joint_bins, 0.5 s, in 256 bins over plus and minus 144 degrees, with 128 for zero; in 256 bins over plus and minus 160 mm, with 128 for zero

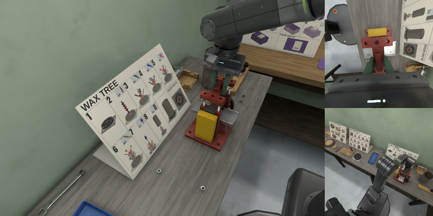R joints 15 26 92 0 62 75, 469 -179 207, 0 0 -100, 100 0 0, 28. Torso joints 454. Camera 326 355 626, 42 -59 -69, -84 -54 -5

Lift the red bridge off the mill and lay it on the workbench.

117 124 131 128 128 139 0 128
